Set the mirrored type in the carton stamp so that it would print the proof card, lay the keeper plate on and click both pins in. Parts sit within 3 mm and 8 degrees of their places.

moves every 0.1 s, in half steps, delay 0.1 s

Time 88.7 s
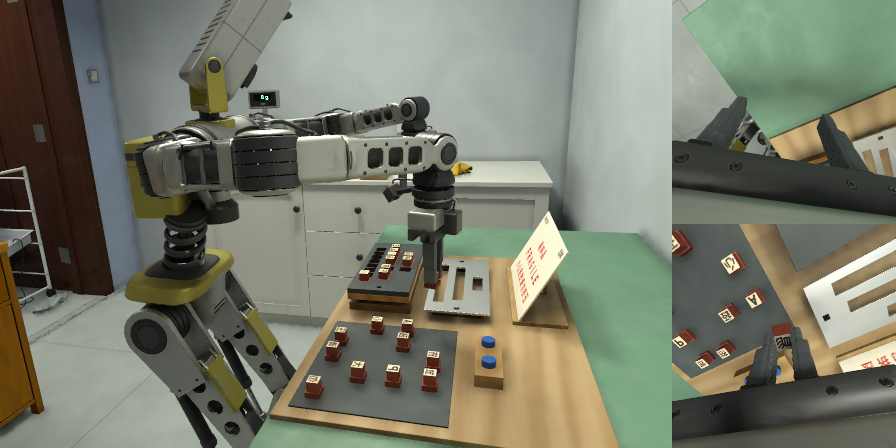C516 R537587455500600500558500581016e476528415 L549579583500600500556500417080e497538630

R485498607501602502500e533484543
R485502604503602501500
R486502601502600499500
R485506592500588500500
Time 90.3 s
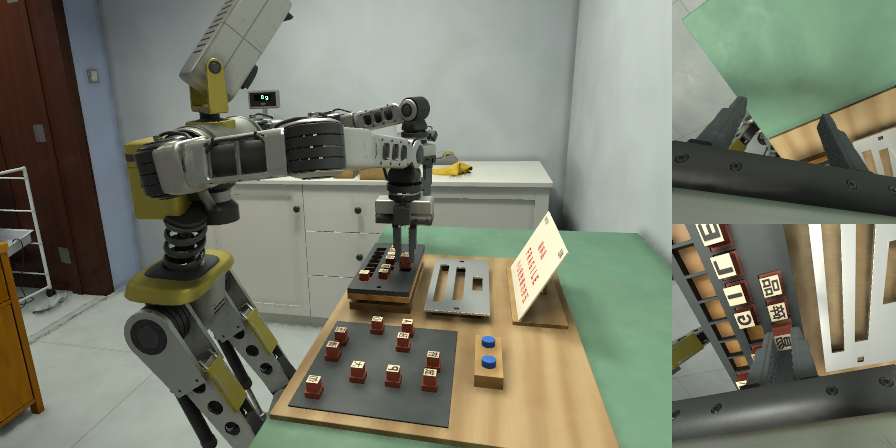C516 R531595494500600500596500473016e491527435 L549579583500600500556500417080e497539630

R503520501
hold
R502504499
hold
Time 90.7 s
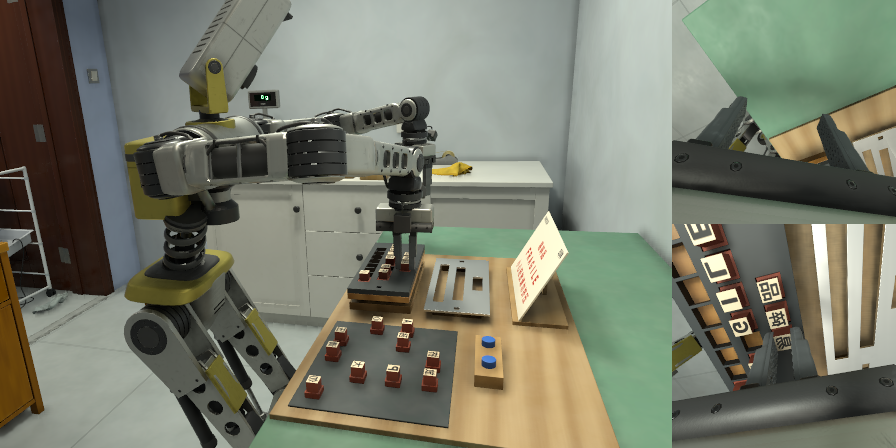C516 R531598494500600500596500473016e491529436 L549579583500600500556500417080e497538630

hold
R502502499500500500510
hold
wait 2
R500486500
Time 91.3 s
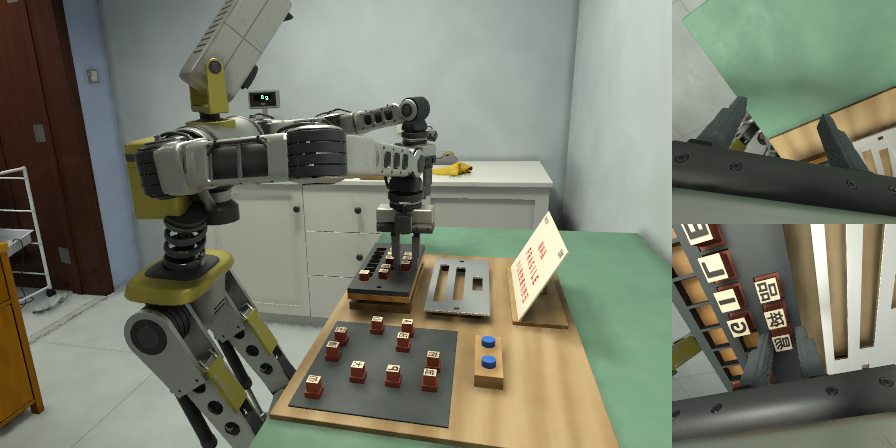C516 R531599494500600500596500473026e491530436 L549579583500600500556500417080e497539630

R499464498
R496452476e486466483
R493456440500500500503e470468455
R489472409500500500504e458488434
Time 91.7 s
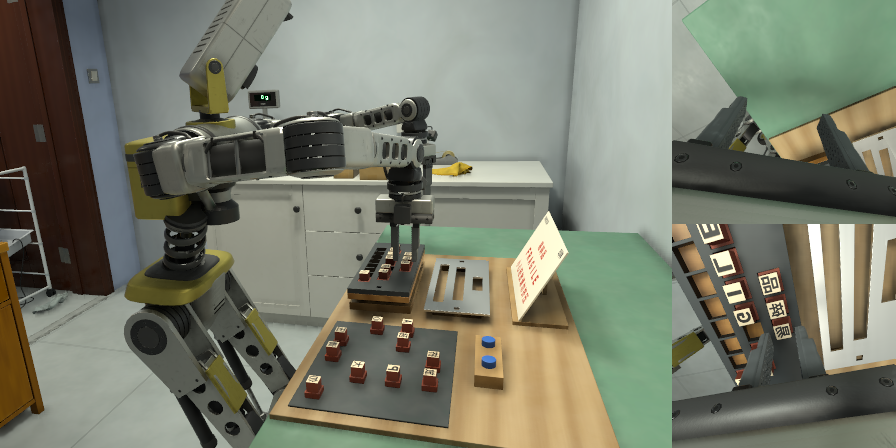C516 R531592492500600500596500473026e490525434 L549579583500600500556500417080e497539630

R486494389e445500421
R485508380500500500503
R486514379
R486524394
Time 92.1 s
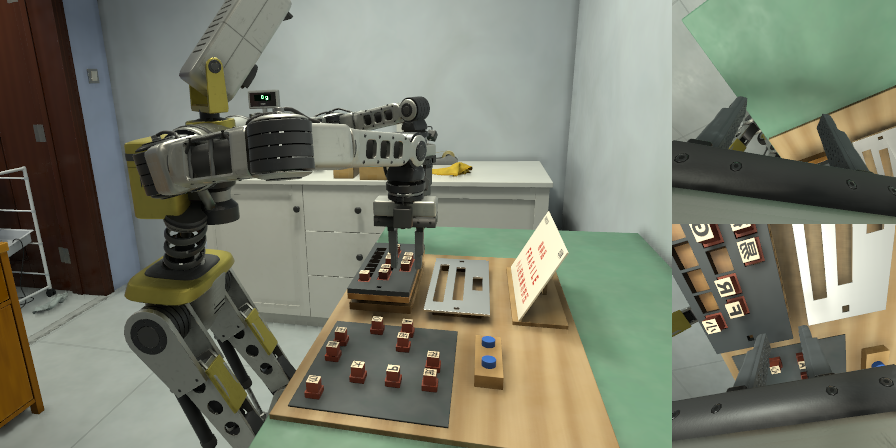C516 R528589469501600500596500473033e478524418 L549579583500600500556500417080e497538630

R489538416498500501500
R494542444
R498536468
R497524485
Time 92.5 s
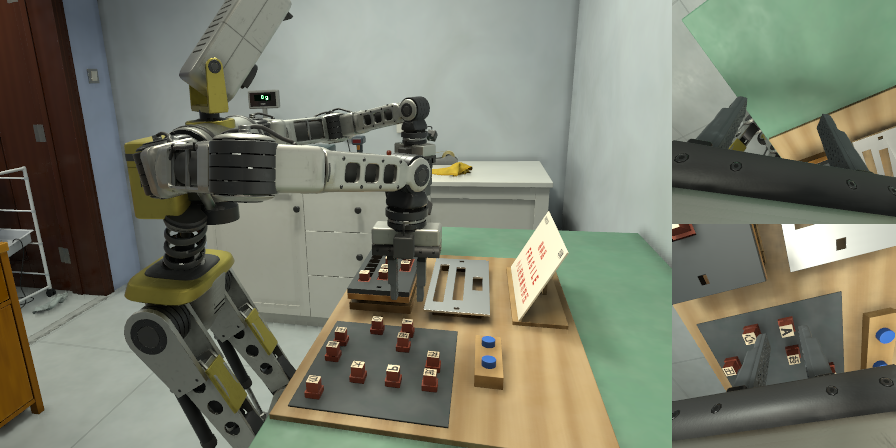C516 R526597450500600500596500473033e468529408 L549579583500600500556500417080e497538630

R498510494
hold
hold
hold
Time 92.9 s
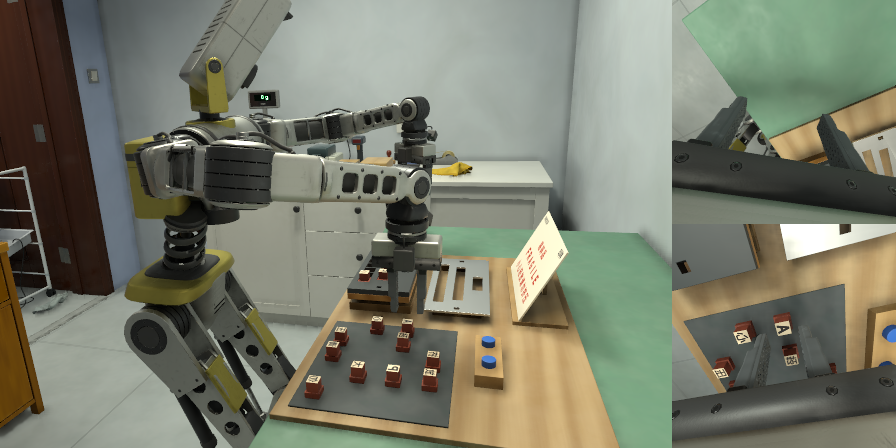C516 R526600448500600500596500473033e467530408 L549579583500600500556500417080e497538630

hold
hold
R499500503
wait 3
R500518500
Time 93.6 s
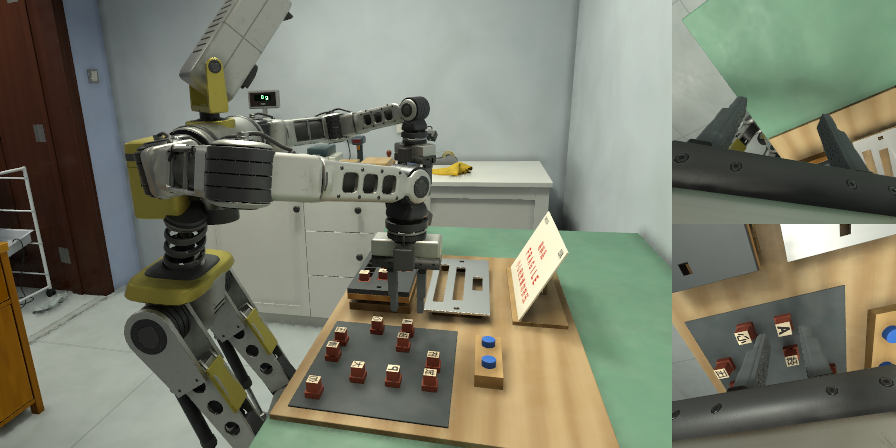C516 R525600448500600500596500473033e468530408 L549579583500600500556500417080e497538630

R500538500
R500540500
R502530499
R499516498
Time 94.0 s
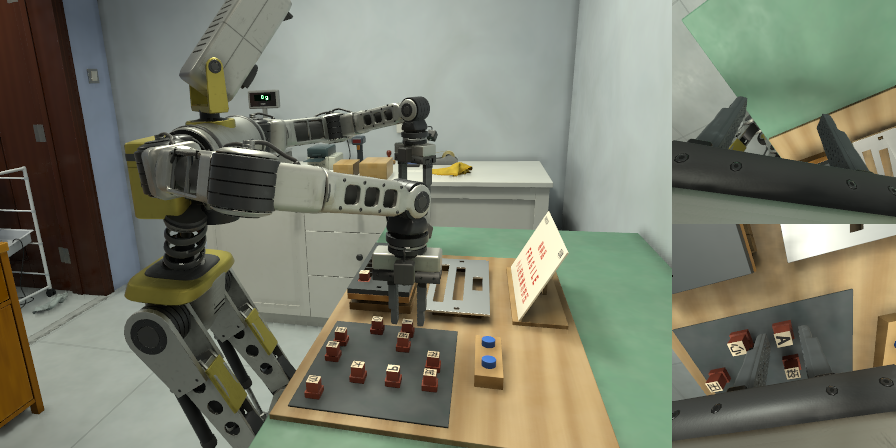C516 R526606449500600500596500473033e468533408 L549579583500600500556500417080e497538630

R499506498
hold
R500500500500500500477
hold
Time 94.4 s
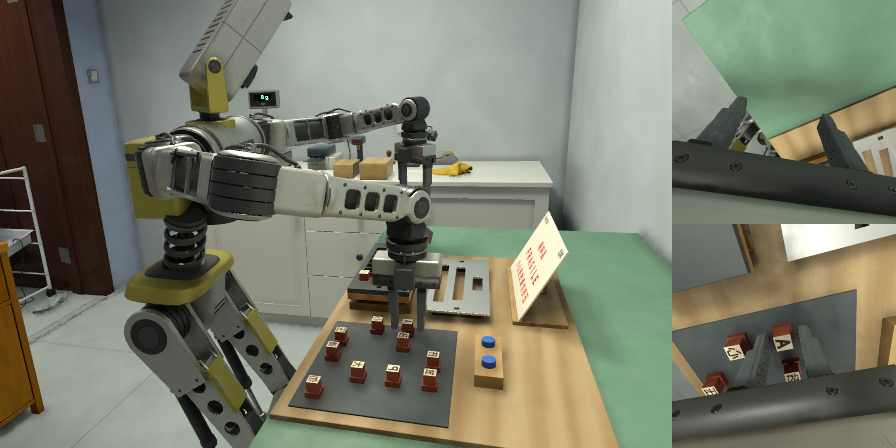C516 R526608448500600500596500473033e469534408 L549579583500600500556500417080e497538630

hold
hold
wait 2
R500478500500500500490
R501452502
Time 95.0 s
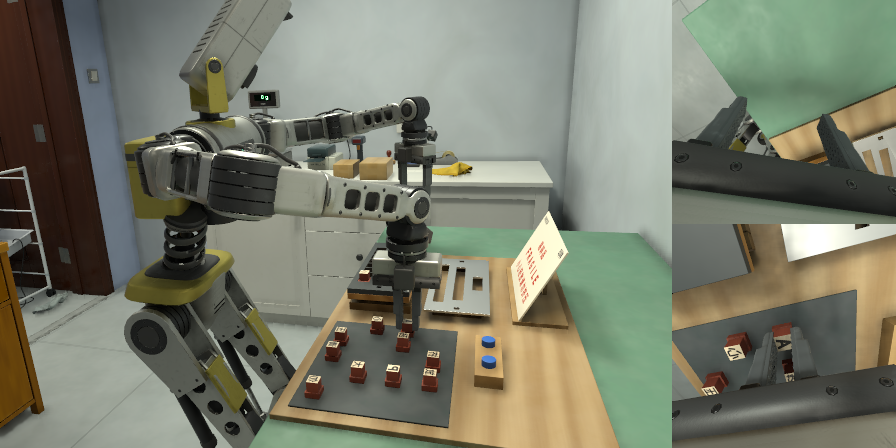C516 R525608448500600500596500473016e469534408 L549579583500600500556500417080e497538630

R498424508e496462501
R497410521
R497420553
R496446587
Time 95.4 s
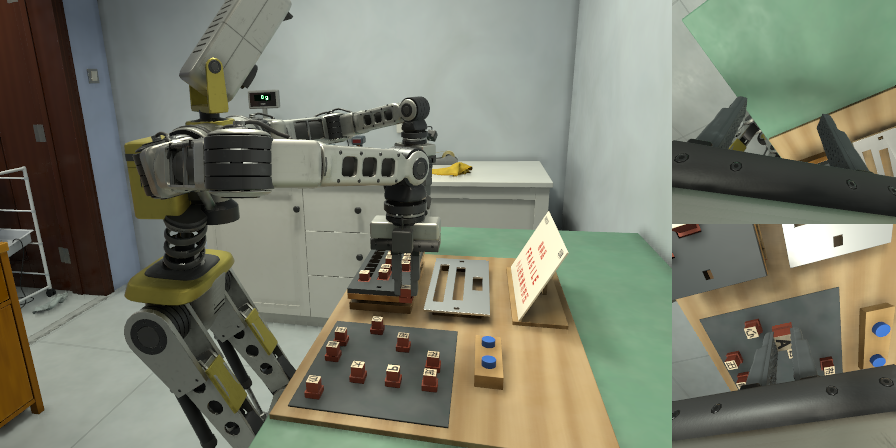C516 R525590452501600500596499473016e468527408 L549579583500600500556500417080e497538630

R495474607
R492494614
R492502614e553486561
R493504608
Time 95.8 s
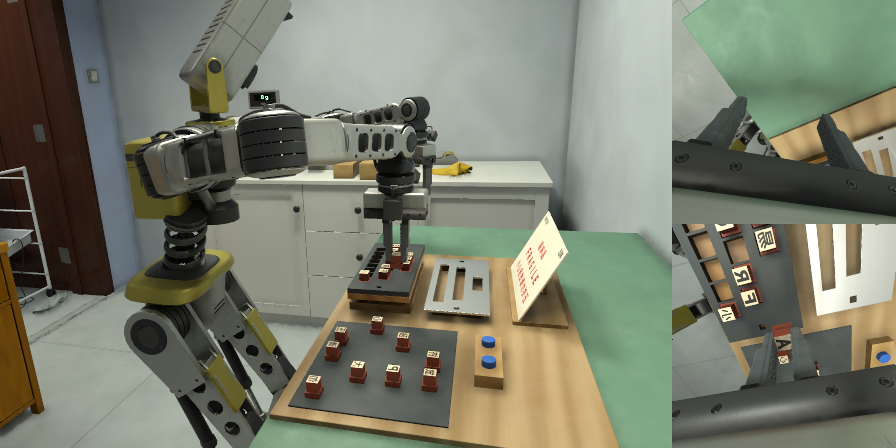C516 R524586475500600499596500473016e478523418 L549579583500600500556500417080e497538630

R493508594
R494512577
R497514550
R500516529
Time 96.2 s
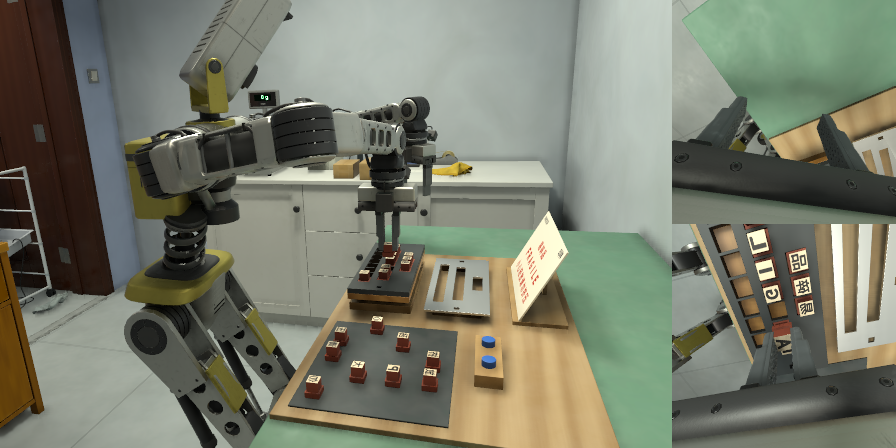C516 R522587495500600500596500473016e487522431 L549579583500600500556500417080e497538630

R499512513
hold
hold
hold
hold
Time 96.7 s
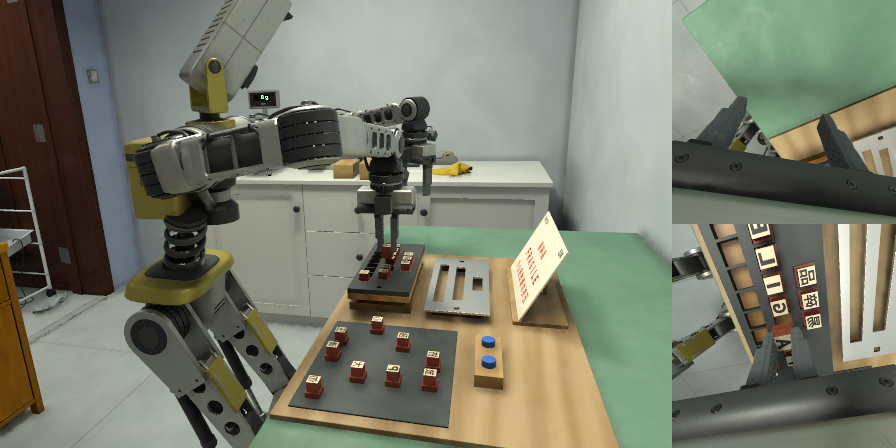C516 R522589497500600500596500473016e489523434 L549579583500600500556500417080e497538630

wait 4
R502514499
R502528499
R500532500
R500530500
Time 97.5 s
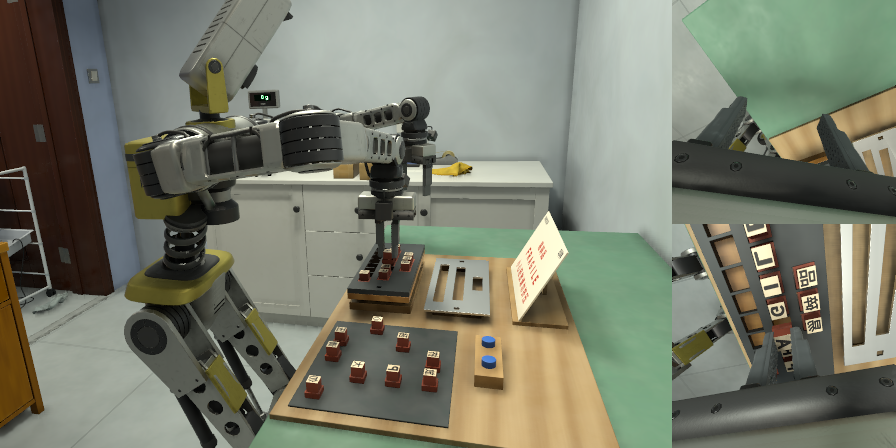C516 R522593497500600500596500473016e489524434 L549579583500600500556500417080e497538630

R500524500
R500518500
R502518499
hold
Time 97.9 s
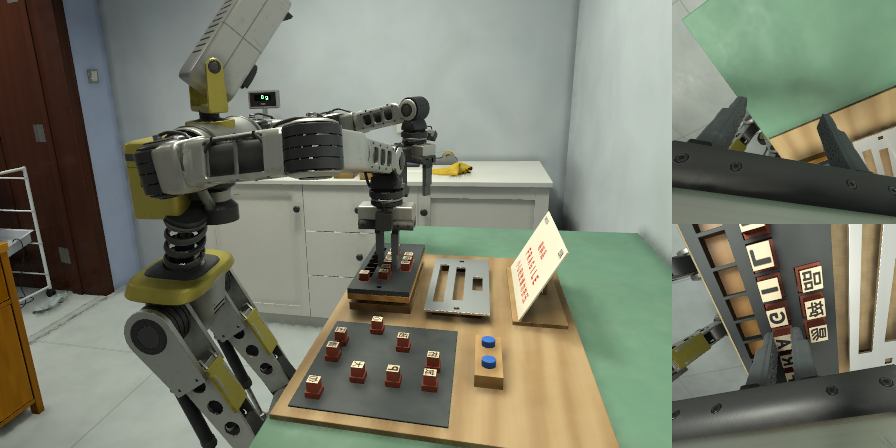C516 R522598497500600500596500473016e490527434 L549579583500600500556500417080e497538630

hold
R502500499500500500510
hold
hold
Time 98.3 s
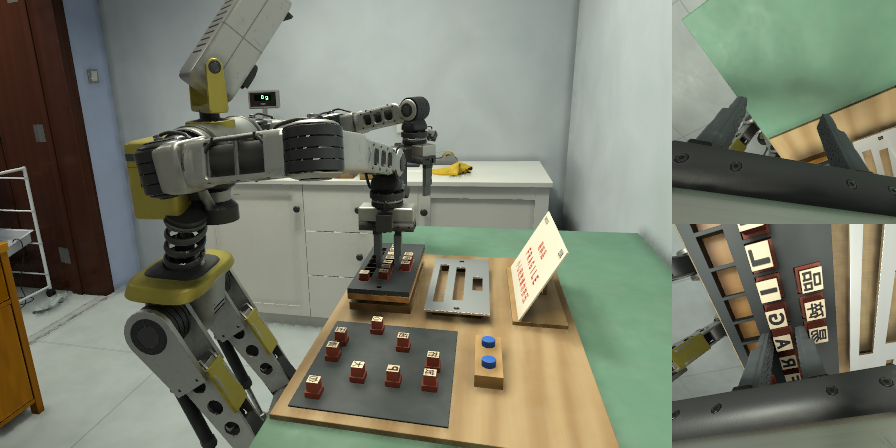C516 R522598497500600500596500473026e490527434 L549579583500600500556500417080e497538630

hold
R500488500
R499464498
R494452477500500500503
R487458441
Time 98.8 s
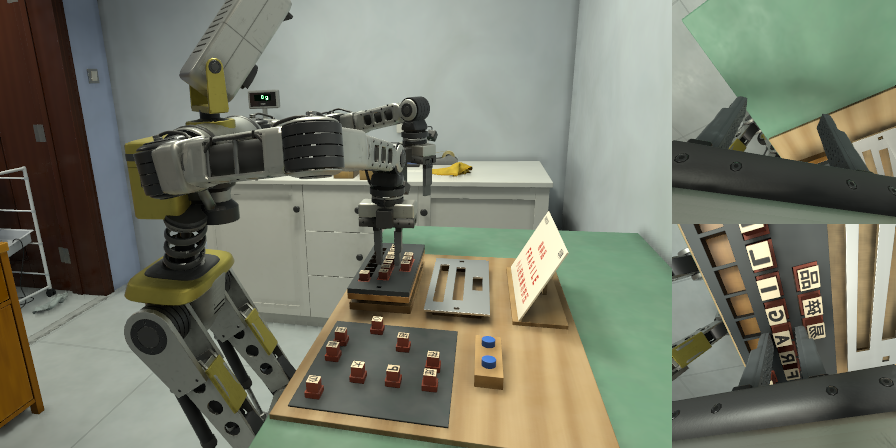C516 R522595497500600500596500473026e490526434 L549579583500600500556500417080e497538630

R481474407
R476494389e434494416
R474508385500500500504
R474514385
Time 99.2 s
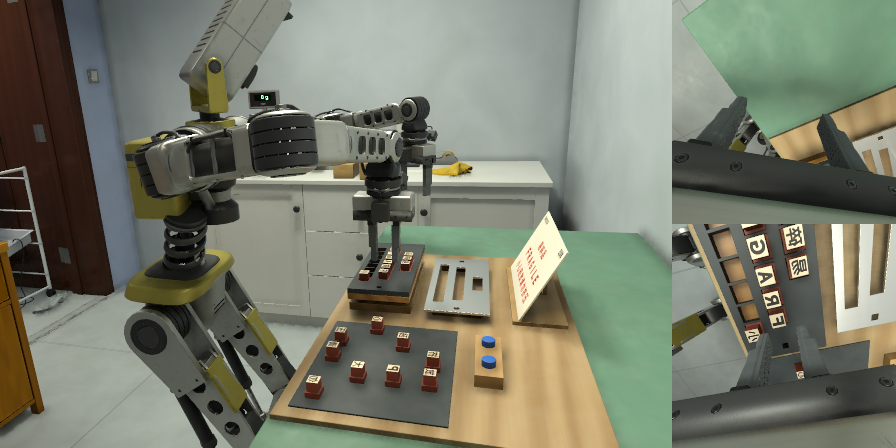C516 R519589478500600500596500473029e479523419 L549579583500600500556500417080e497538630

R476524396
R481538419
R489542445
R494536470
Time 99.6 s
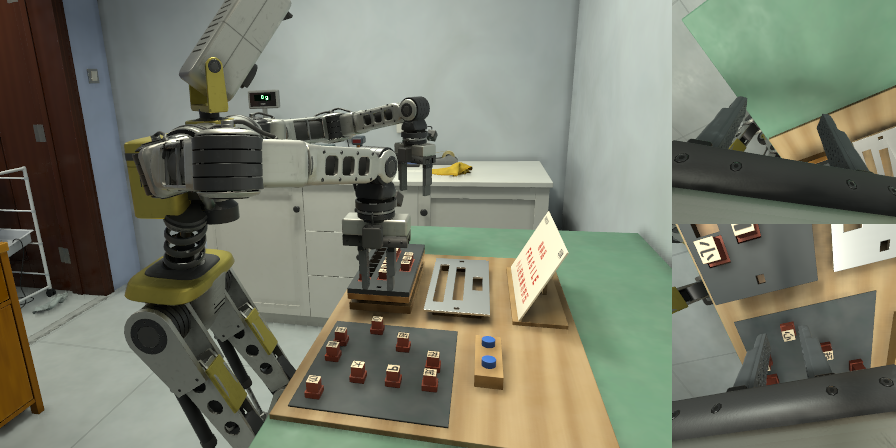C516 R513594456500600501596500473033e463527405 L549579583500600500556500417080e497538630

R497524485
hold
hold
hold
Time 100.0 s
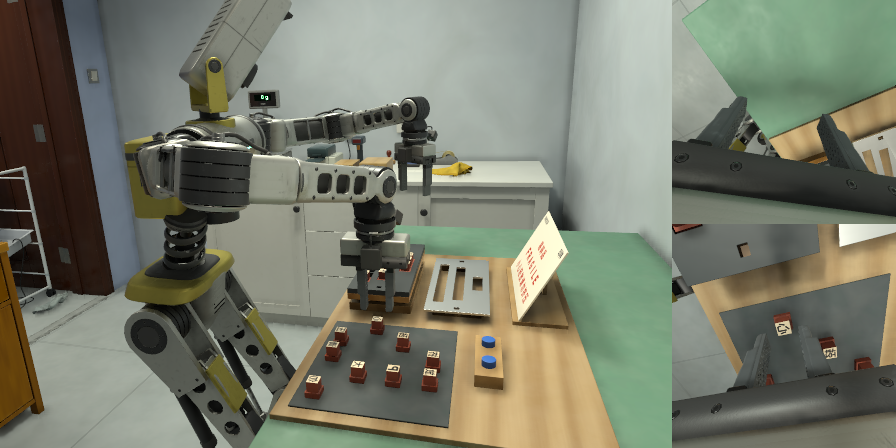C516 R513600452500600500596500473033e461530403 L549579583500600500556500417080e497538630

hold
R501520502
R499538503500498500500
R498540501
R500528500500500500500e509502506
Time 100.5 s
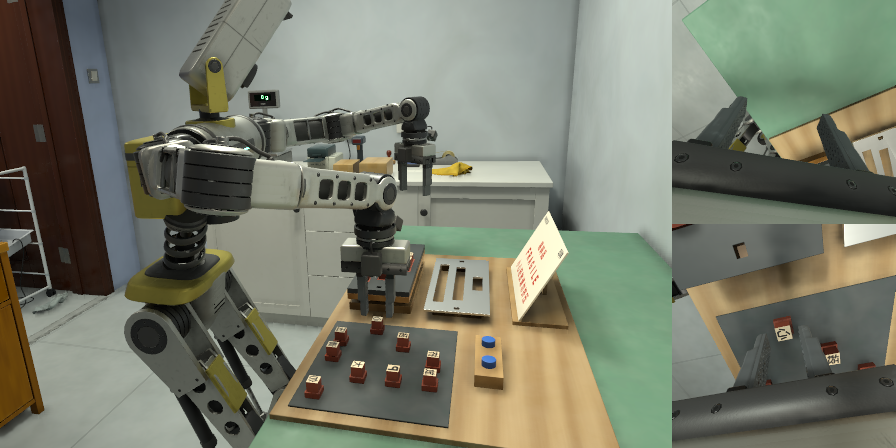C516 R513604452500600500596500474033e462532404 L549579583500600500556500417080e497538630

R502516499e504498502
hold
hold
R497500499500500500477
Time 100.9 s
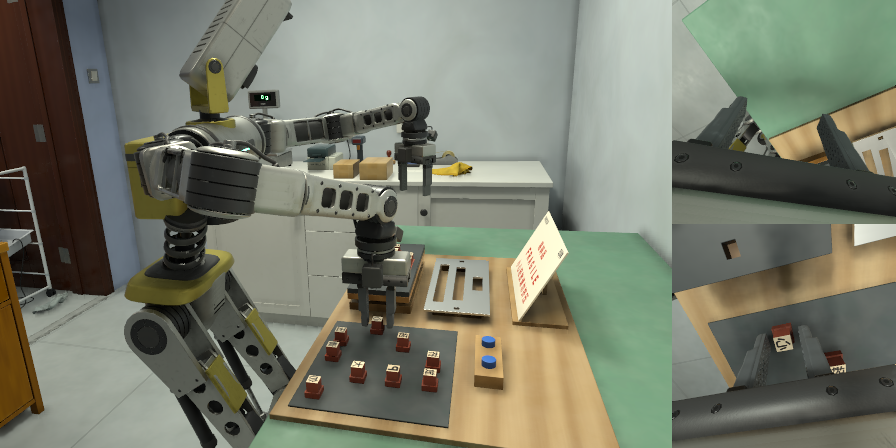C516 R513608452500600500596500474033e463532404 L549579583500600500556500417080e497538630

hold
R500500500
hold
hold
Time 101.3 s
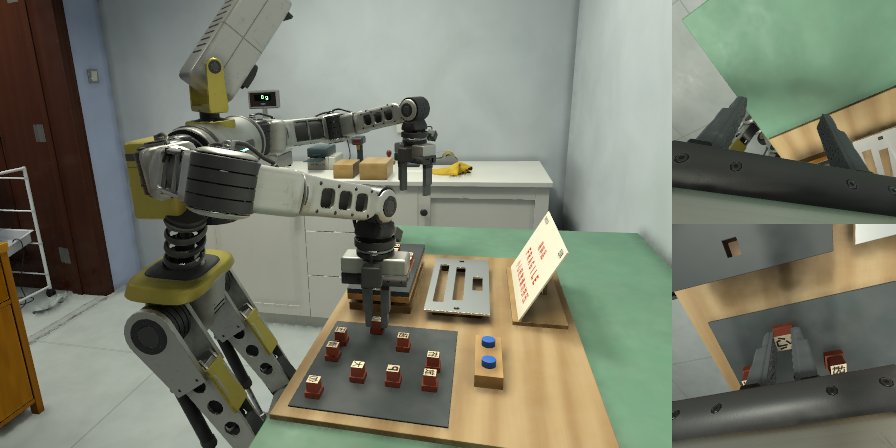C516 R513608452500600500596500474016e462532404 L549579583500600500556500417080e497538630

hold
R500478500
R499450503
R499422510
R500406524
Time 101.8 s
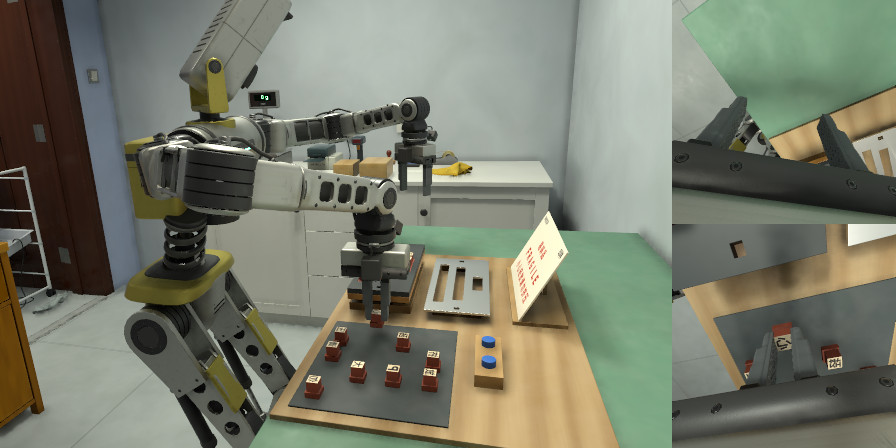C516 R513603452500600500596500474016e462530404 L549579583500600500556500417080e497538630

R497422557
R496450592e552466542
R496478609e567472556
R495496612
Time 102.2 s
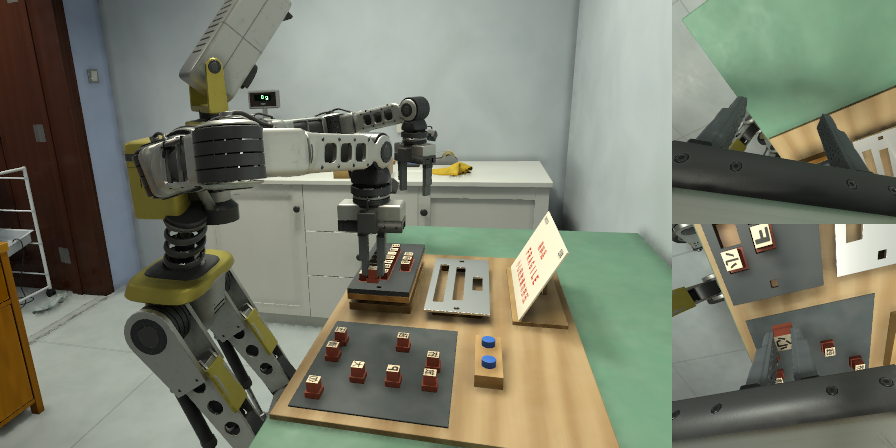C516 R512586464500600500596500474016e467523408 L549579583500600500556500417080e497538630

R495508600500502500500
R496512580
R498516554
R500516532
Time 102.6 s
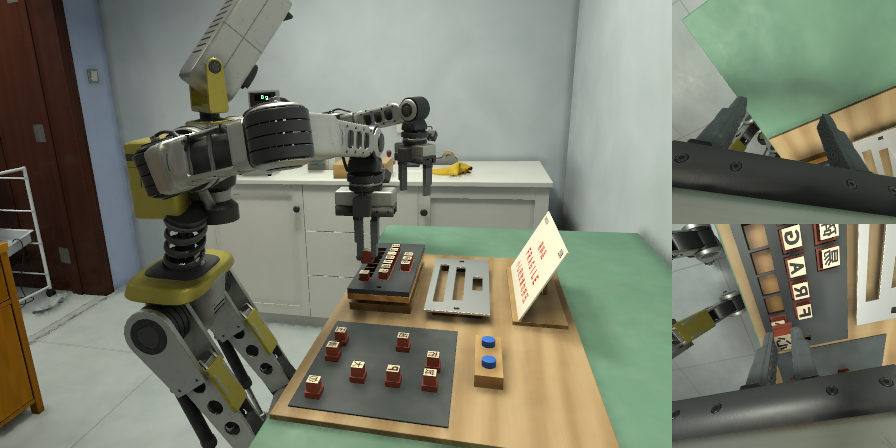C516 R511587486500600499596500473016e480521422 L549579583500600500556500417080e497538630

R499512513
R499504503
hold
hold
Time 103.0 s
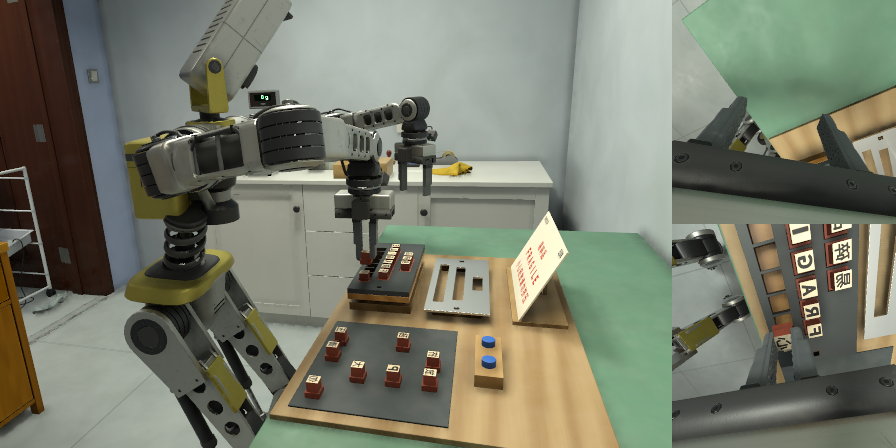C516 R511589490500600500596500473016e483522425 L549579583500600500556500417080e497538630

R502514499
R502528499
R500532500
R500528500
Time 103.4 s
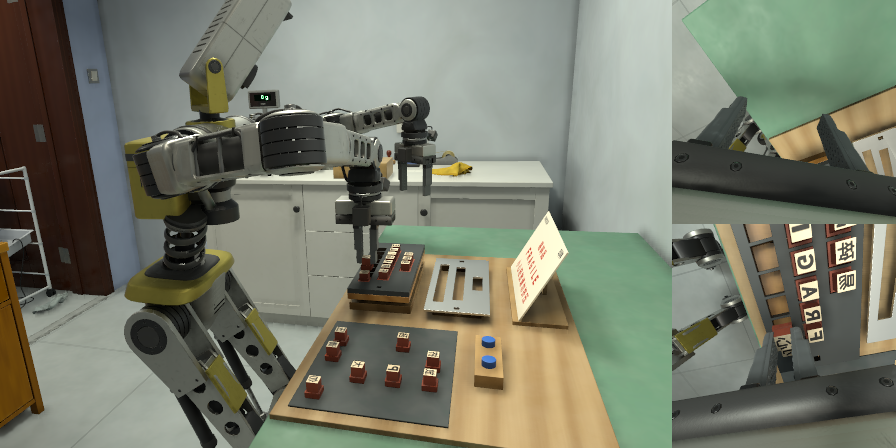C516 R511593490500600500596500473016e483523425 L549579583500600500556500417080e497538630

R500522500
R502518499
R502512499
hold
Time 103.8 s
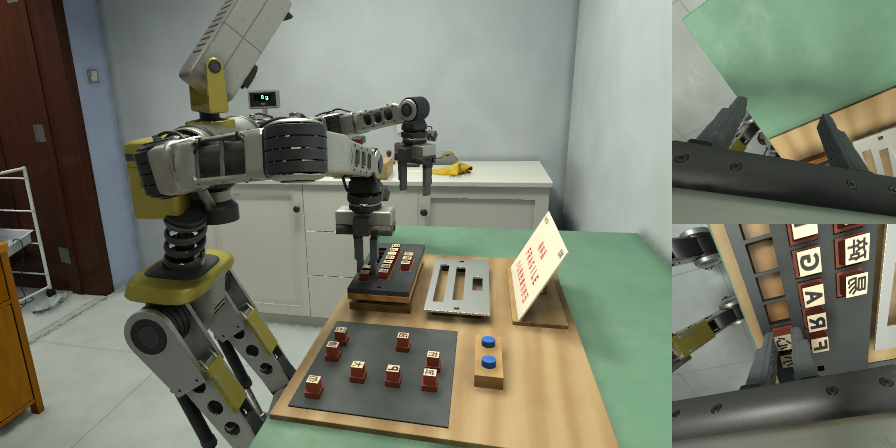C516 R511598490500600500596500473016e484526425 L549579583500600500556500417080e497538630

R502500499502500499490
hold
hold
hold
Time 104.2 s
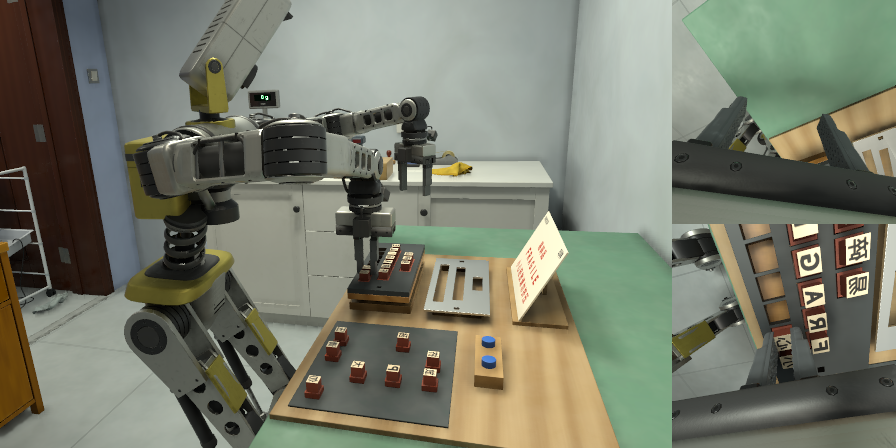C516 R511598490500600501596500473016e484527425 L549579583500600500556500417080e497538630

R503500501498500501510
hold
R500500500
hold
R499488498501502497500
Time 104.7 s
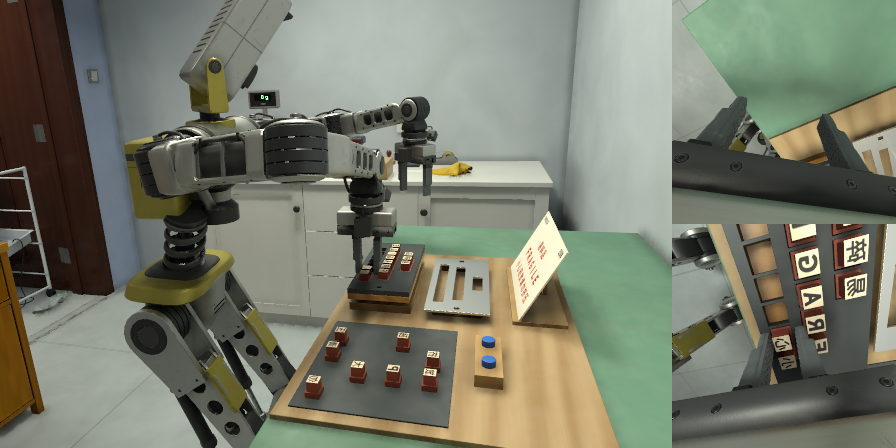C516 R511598490499600500596501473026e484527425 L549579583500600500556500417080e497538630

R501466497501504497500e492478496
R504452488500524500500e487468492
R506456469499556503500
R509470456500580500500
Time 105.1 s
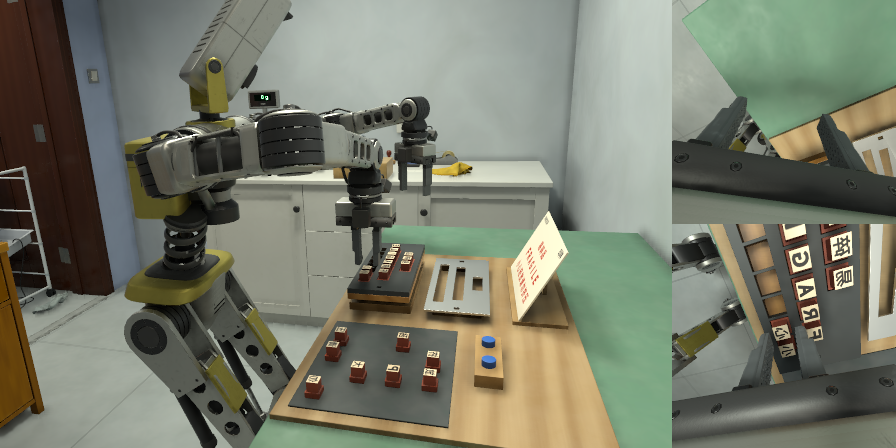C516 R511592489500600500594500465026e483522424 L549579583500600500556500417080e497538630

R510488450500590500500
R510500450500594500503
R511504449500596500500e473494475
R510504447500596500500e473492477
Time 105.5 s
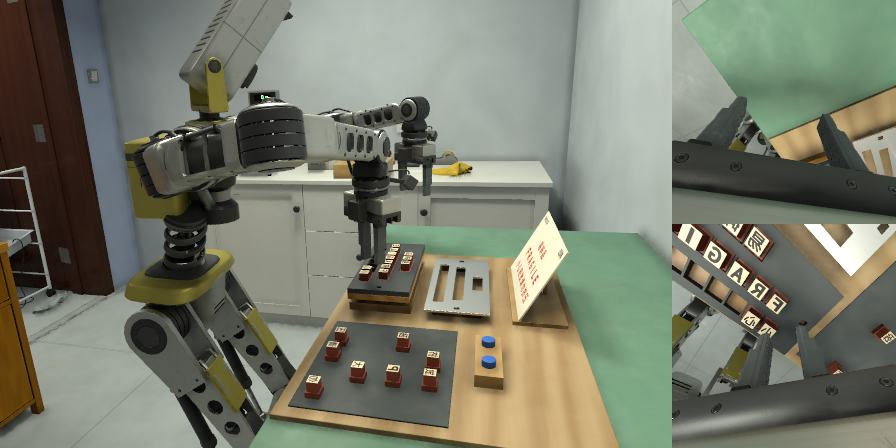C516 R513588478500600500553500415029e477521417 L549579583500600500556500417080e497538630

R510504447500596500500
R510504447500596500500
R510504447498596501500
R511504449498596501503
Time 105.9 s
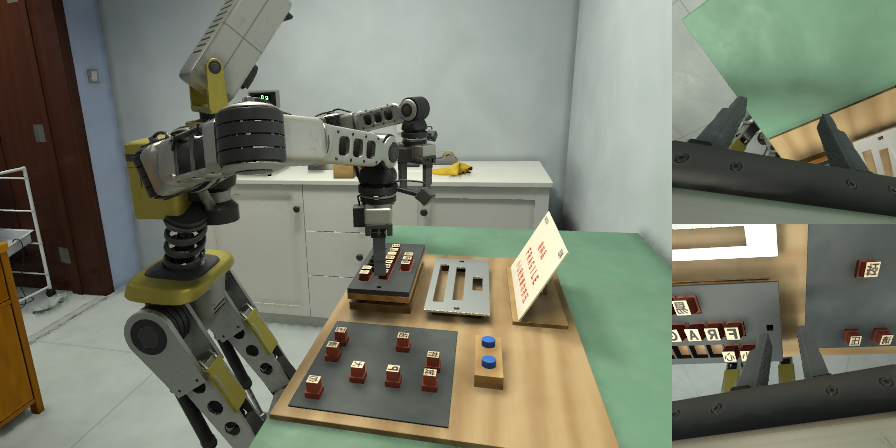C516 R516589467500600500482501402029e470520412 L549579583500600500556500417080e497538630

R511502449500596500500e477496484
R510502447500596500500
R509504448500596500500
R510508447500596500500
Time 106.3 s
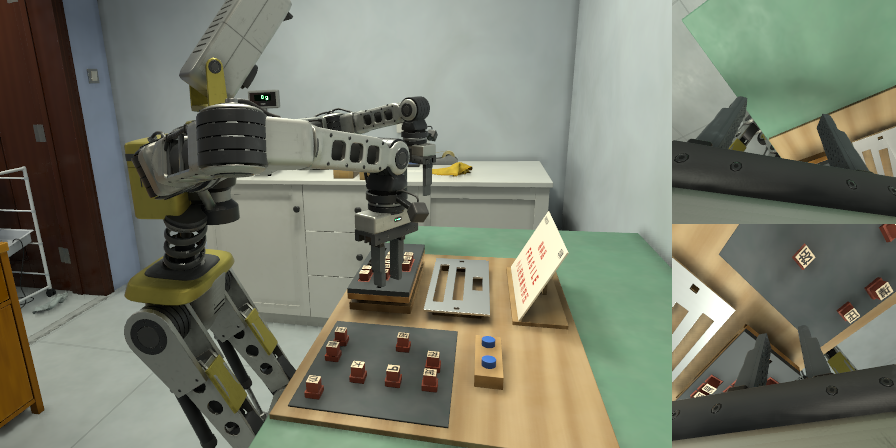C516 R518589455500600500421500439032e465520408 L549579583500600500556500417080e497538630

R512510446498596501500
R510520447498586501500
R510534447499570498500e489510491
R509540456499546498500e494510494
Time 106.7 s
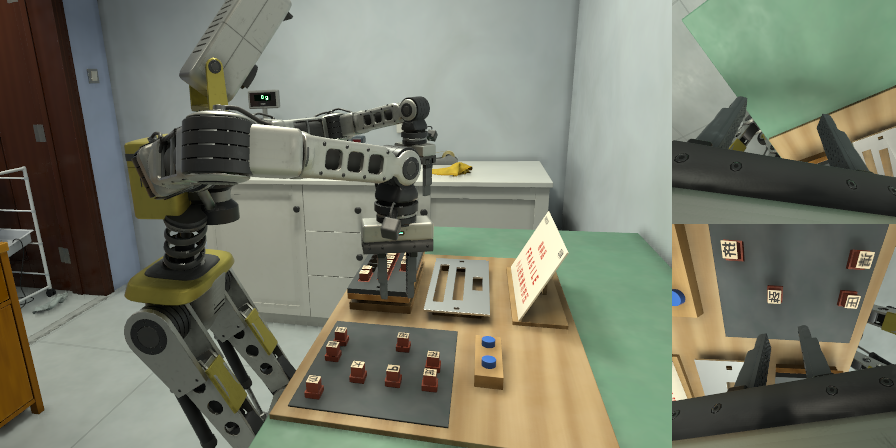C516 R521592443499600500400499505032e462522405 L549579583500600500556500417080e497538630

R505534472500520500500
R503522486500506500500
R501510494
hold
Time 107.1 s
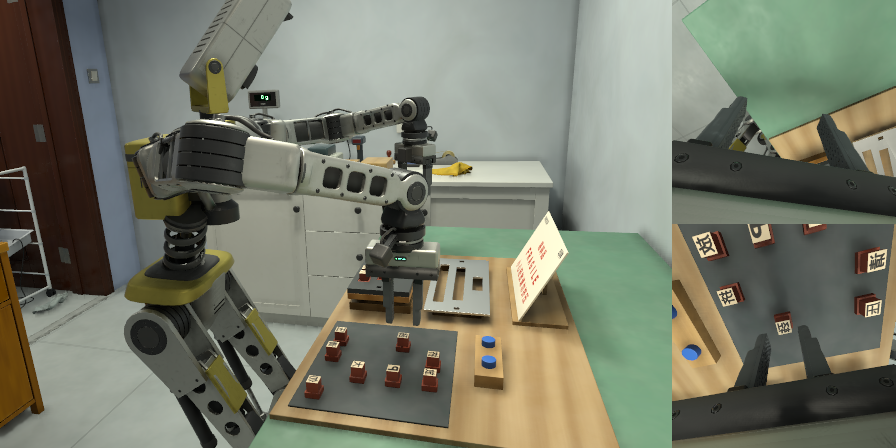C516 R522599436500600500404500527032e461524404 L549579583500600500556500417080e497538630

hold
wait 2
R499518503
R499536503
R500540500
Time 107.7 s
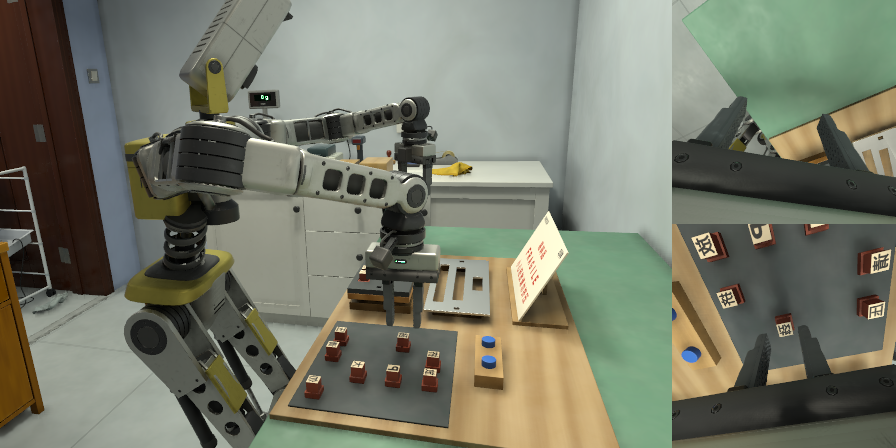C516 R522601436500600500404500527032e461525404 L549579583500600500556500417080e497538630

R500530500
R500516500
hold
R500500500
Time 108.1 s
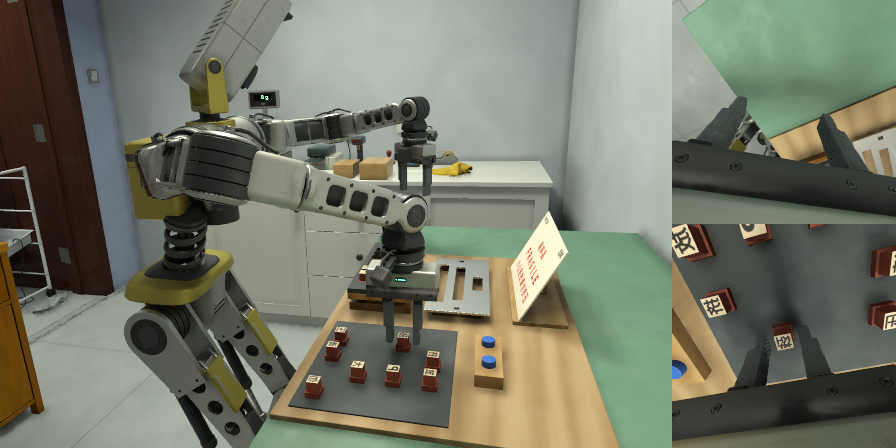C516 R522608436500600500404500527032e462528405 L549579583500600500556500417080e497538630

R500500500500500500478
hold
hold
hold
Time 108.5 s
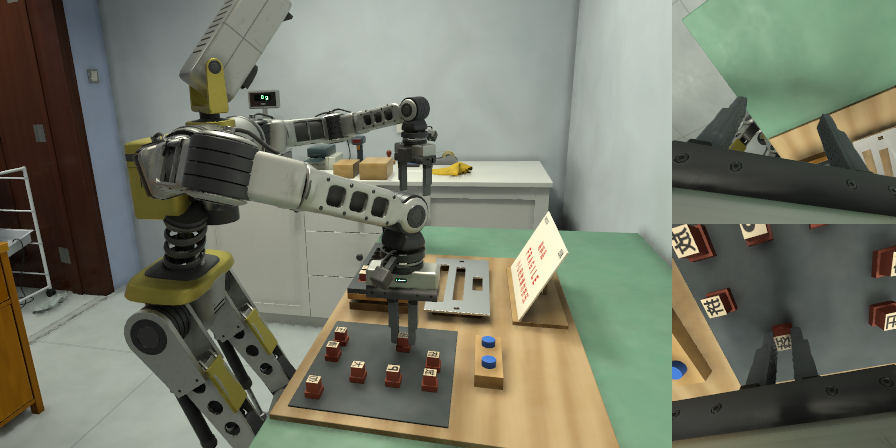C516 R522608436500600500404500527016e462528405 L549579583500600500556500417080e497538630

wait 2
R500476500500500500490
R499446503500496500500
R498418511500480500500
R495404525500462500500
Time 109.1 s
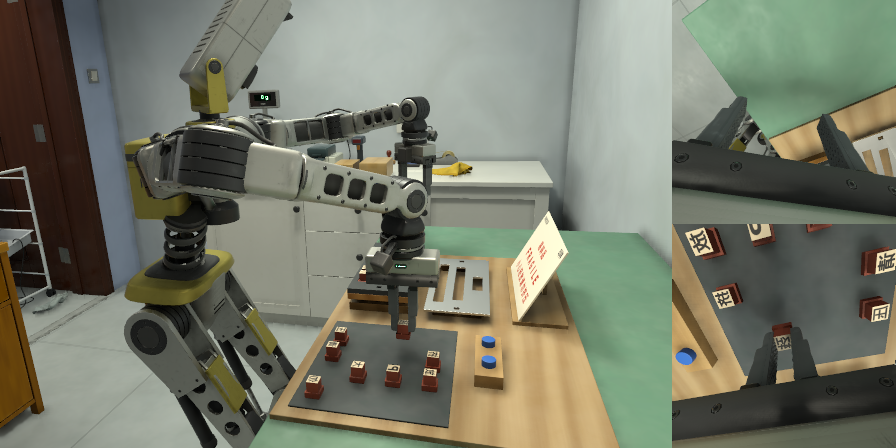C516 R522600437500600500403500524016e461526404 L549579583500600500556500417080e497538630

R493424543500434500500e504468509
R492456556498412501500e518476517
R491482562499402503500e523490516
R489494563501400502500e523494516
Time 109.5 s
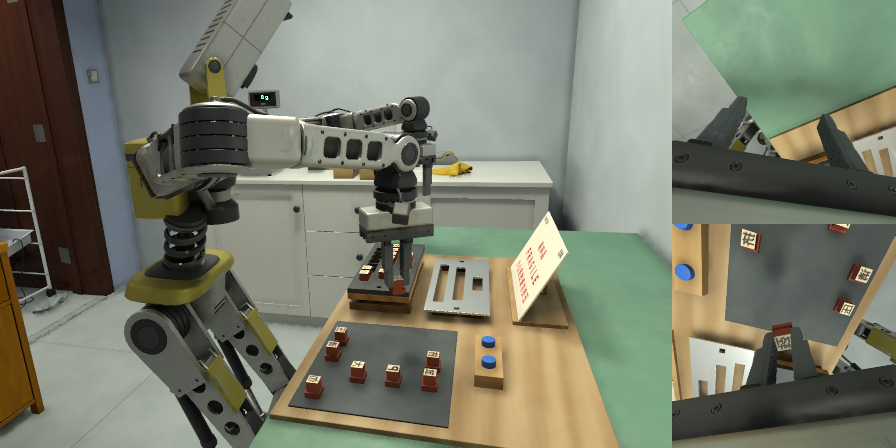C516 R521586447500600499405500470016e461519406 L549579583500600500556500417080e497538630

R489500563500400500500
R492502563502400499500
R492502563503402501500
R491502562500402500500
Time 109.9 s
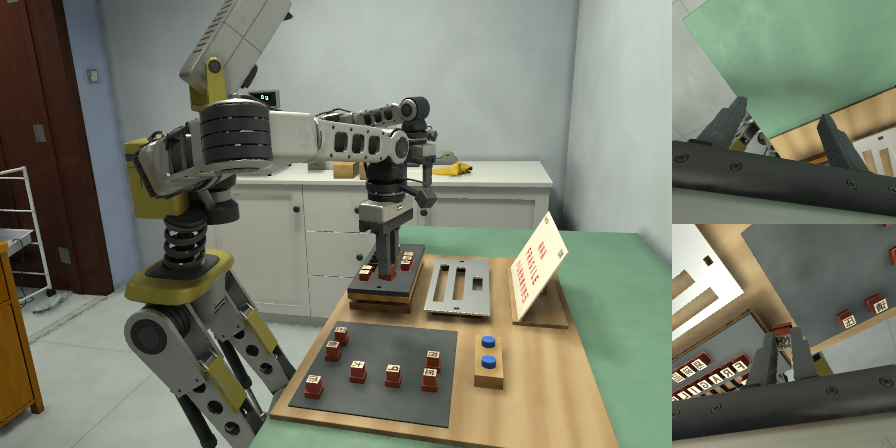C516 R518586461500600500452500412016e467519410 L549579583500600500556500417080e497538630

R491502562500400500500
R491500562500400500500e532496529
R491500562500402500500e531494532
R491500562500402500500
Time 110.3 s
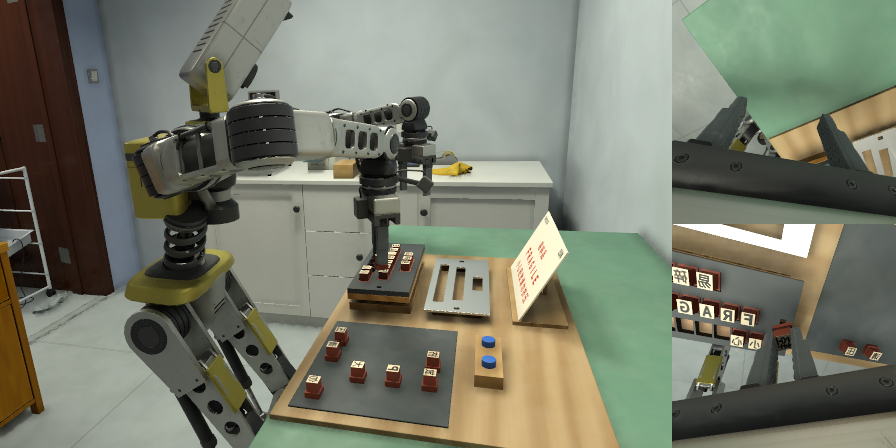C516 R516586475500600499526499403016e474519416 L549579583500600500556500417080e497538630

R489502563501400502500
R490502560503404501500
R490506557502414499500
R491508552500430500500
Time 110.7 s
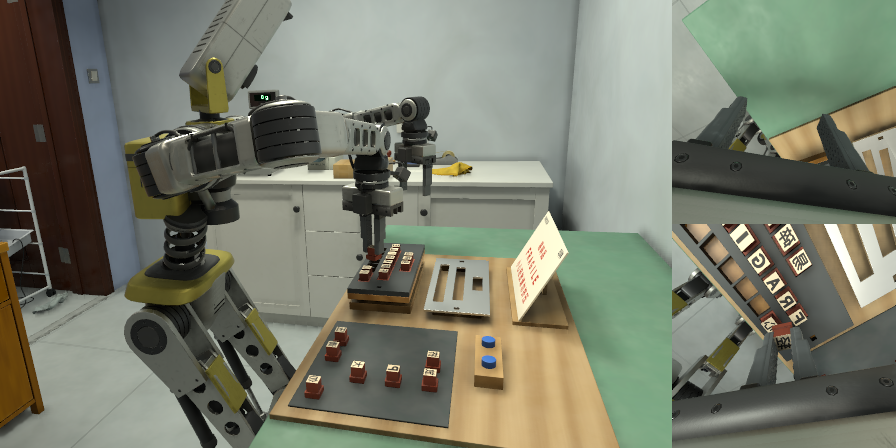C516 R514586488500600500584500446016e481520423 L549579583500600500556500417080e497538630

R493514541500456500500
R497516528500478500500
R497512514
R499504503500498500500
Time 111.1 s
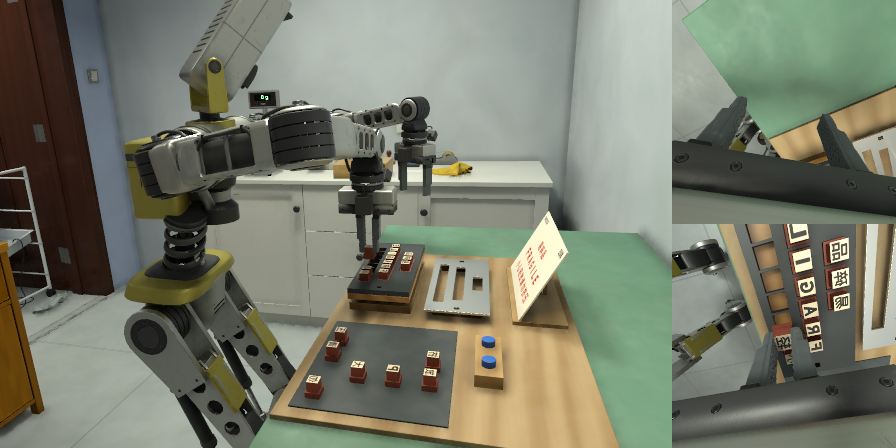C516 R513589496500600500596500473016e487522430 L549579583500600500556500417080e497538630

R500500500
hold
R500502500
R500514500e501500502
R500526500
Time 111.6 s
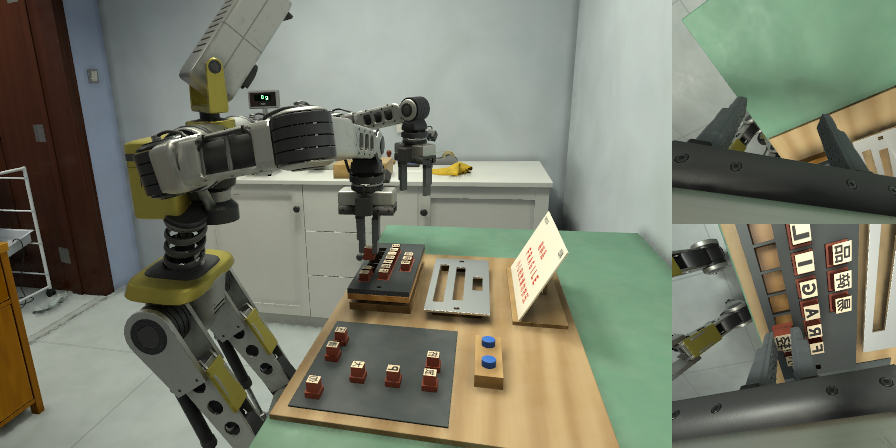C516 R512590496500600500596500473016e487523430 L549579583500600500556500417080e497538630

R502530499
R502528499
R500524500
R500520500
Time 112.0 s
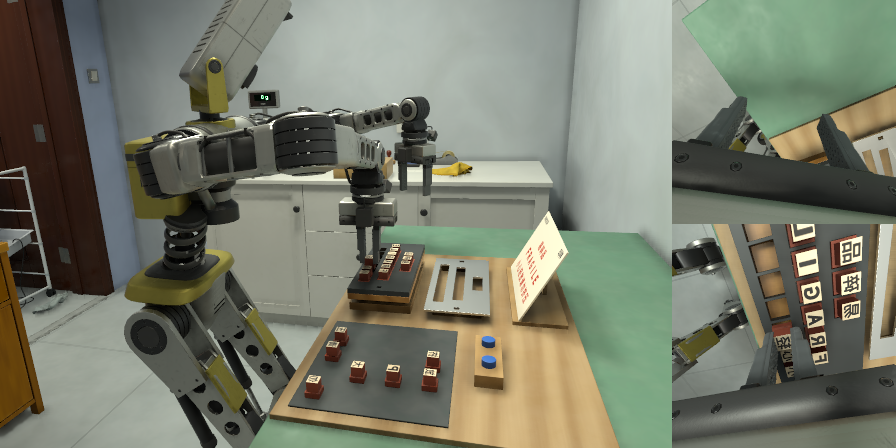C516 R513596496500600500596500473016e488525430 L549579583500600500556500417080e497538630

R502512499
hold
hold
R502500499500500500510
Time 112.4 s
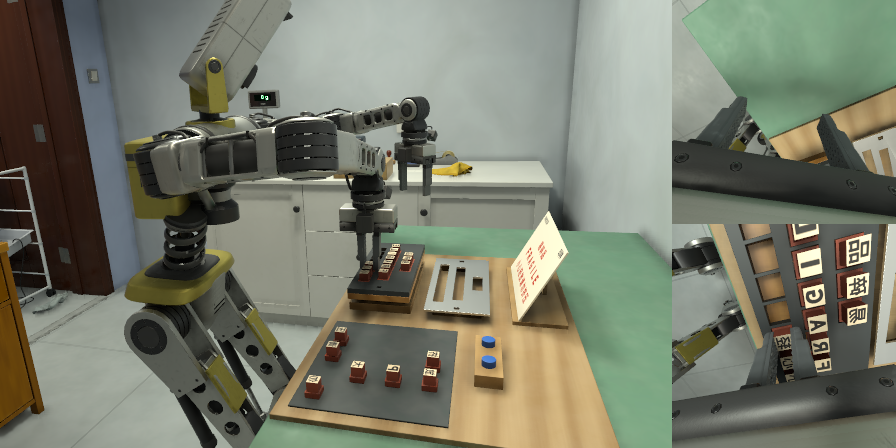C516 R513598496500600500596500473016e488526431 L549579583500600500556500417080e497538630

hold
hold
hold
R500488500
